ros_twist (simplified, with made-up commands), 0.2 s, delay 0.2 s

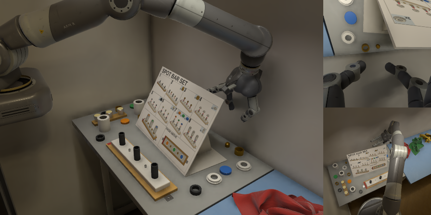R 746 -269 203, 13 28 -95, -6 96 27, 41, tips 0 -37 176, 30 123 158, 0 28 178, -30 123 158. Camera 76 -922 664, 43 78 -45, 87 -49 -2

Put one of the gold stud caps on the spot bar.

twist: {linear: {x: 0.018, y: 0.067, z: -0.173}, angular: {x: -0.21, y: -0.16, z: 0.47}}
gripper: {position: 0.022}
thumb: {thumb_x: 0.000, thumb_y: 0.025, thumb_z: -0.001}
index: {index_x: 0.000, index_y: 0.005, index_z: 0.000}
middle: {middle_x: 0.000, middle_y: 0.014, middle_z: 0.002}
ring: {ring_x: 0.000, ring_y: 0.005, ring_z: 0.000}
